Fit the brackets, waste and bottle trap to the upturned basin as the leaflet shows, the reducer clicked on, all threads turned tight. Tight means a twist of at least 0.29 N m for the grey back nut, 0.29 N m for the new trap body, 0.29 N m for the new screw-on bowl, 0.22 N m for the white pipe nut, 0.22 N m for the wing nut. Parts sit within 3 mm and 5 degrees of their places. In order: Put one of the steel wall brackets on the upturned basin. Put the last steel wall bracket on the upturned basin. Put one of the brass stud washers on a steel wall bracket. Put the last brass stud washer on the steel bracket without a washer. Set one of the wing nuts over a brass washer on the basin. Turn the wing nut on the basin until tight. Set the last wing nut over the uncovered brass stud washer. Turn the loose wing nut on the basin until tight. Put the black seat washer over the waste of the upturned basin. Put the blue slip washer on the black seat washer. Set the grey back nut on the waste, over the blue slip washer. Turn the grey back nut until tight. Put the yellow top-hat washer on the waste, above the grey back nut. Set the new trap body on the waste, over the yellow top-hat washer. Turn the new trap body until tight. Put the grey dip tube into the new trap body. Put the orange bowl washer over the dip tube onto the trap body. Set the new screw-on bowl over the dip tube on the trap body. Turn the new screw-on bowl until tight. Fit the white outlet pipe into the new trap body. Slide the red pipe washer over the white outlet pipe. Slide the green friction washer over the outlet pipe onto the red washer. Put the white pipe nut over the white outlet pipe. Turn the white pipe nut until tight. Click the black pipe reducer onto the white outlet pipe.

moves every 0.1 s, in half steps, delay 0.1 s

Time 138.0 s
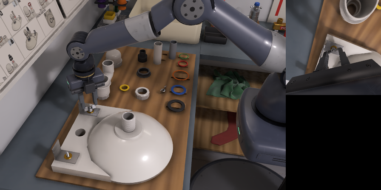C540 R455666430500600500584500554033e531569424

R502498501500388500500
R502498501500388500500
R502498501500388500500
R503500499500390500500
R502498501500388500500
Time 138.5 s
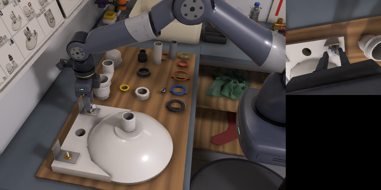C540 R455666430500600500485500599033e531569424

R502498501500388500500
R502498501500390500500
R503498499500390500500
R502498501500388500500
R502498501500388500500
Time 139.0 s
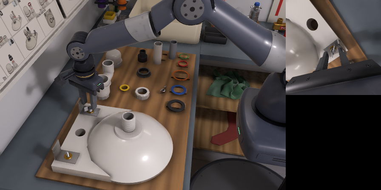C540 R455666430500600500407500537033e531569424

R502498501500388500500
R502498501500388500500
R502498501500388500500
R502498501500390500500
R502498501500390500500
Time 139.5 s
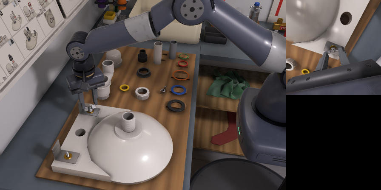C540 R455666430501600500422500438033e531569424

R502500501499396502500
R503506499499436502500
R502512501500486500480
R502510501500544500500
R502504501500588500500
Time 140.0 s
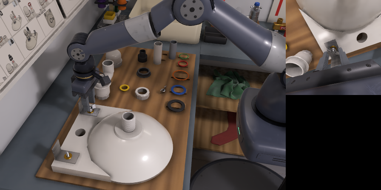C540 R455668430500600500464500407027e530570424

R503498499500606500500
R503498499500610500500
R503498499500612500497
R503498499500612500500
R500498500500612500500
